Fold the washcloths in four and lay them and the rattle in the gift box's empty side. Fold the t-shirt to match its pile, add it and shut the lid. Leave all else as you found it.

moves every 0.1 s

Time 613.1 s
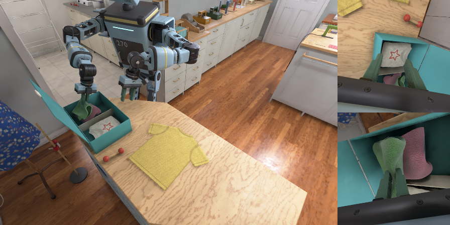C544 R369670447469591471566542562010e347598525 L443642423469591471434458438045e529600473

R505512506
R504513504
R503513503
R503511502
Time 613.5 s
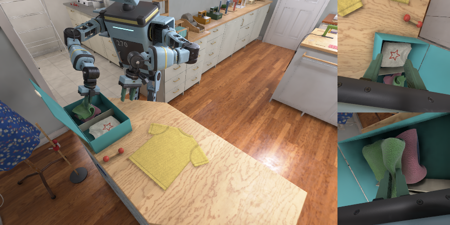C544 R371676449470591471566542562010e348601525 L443642423469591471434458438045e529600473

R502508502
hold
hold
hold
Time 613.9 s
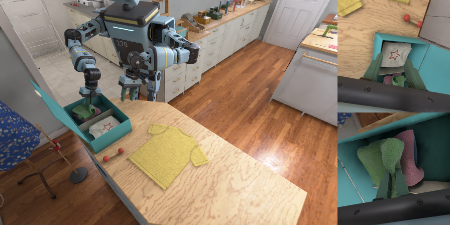C544 R372678449469591471566542562010e348602525 L443642423469591471434458438045e529600473

R500500501499500502500
R501499501497500504500
R503498502494499506500e503492498
R503497503493499507500
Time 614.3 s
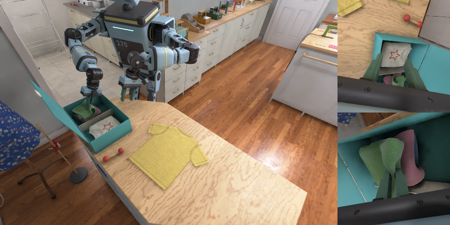C544 R372677450464587466563549560010e349600524 L443642423469591471434458438045e529600473

R503497503494500506500
R502497502495500504500
hold
R500500500499500501500
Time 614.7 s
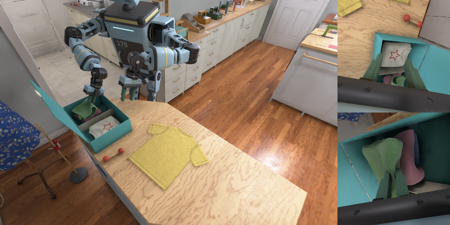C544 R373677451459582460560557556010e350598524 L443642423469591471434458438045e530600473

R500500500500500501500
hold
R500500500500500500535
hold
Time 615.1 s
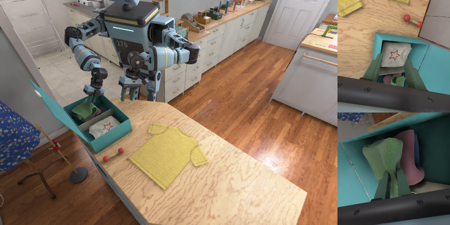C544 R373677451459582460560557556021e350598524 L443642423469591471434458438045e530600473

hold
hold
hold
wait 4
R502498501
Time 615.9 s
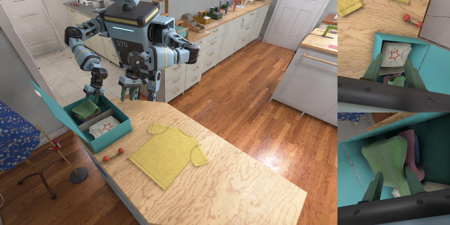C544 R373677451459582460560557556045e350599524 L443642423469591471434458438045e529600473

R504495503
R506490506
R507486509501500500500
R509484509502500499500
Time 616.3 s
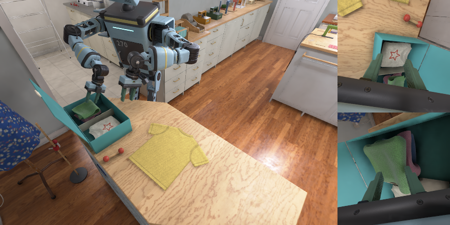C544 R376672454459582461560557557045e349596524 L443642423469591471434458438045e529600473

R509483508502500498500
R507482509502500498500
R507482509502500498500e498486503
R506482508503500498500e498485503
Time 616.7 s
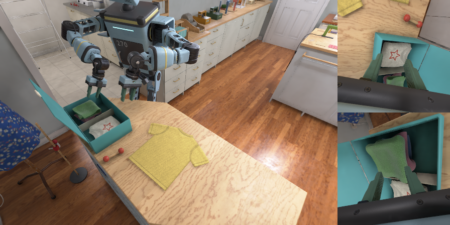C544 R380664457462585463561553559045e348590525 L443642423469591471434457438045e530600473

R504482508503500497500
R503483509503500497500
R502480508502500498500
R502480509502501498500
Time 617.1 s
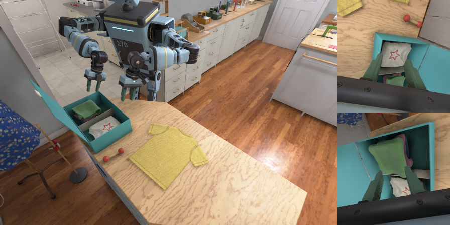C544 R381655461465588467563548560045e345585527 L443642423469591471434457438045e530600473

R503481509502501498500
R503481508503500498500
R502482508503500497500
R502484507502500498500
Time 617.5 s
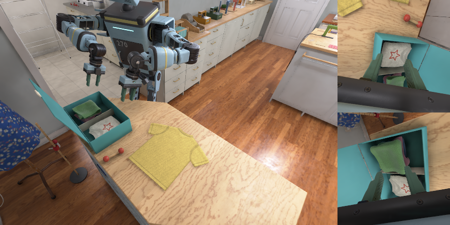C544 R382648465468590470565544562045e343580529 L443642423469591471434458438045e530600473

R502488506501500499500e498490504
R501493504501500499500
R500497501
hold
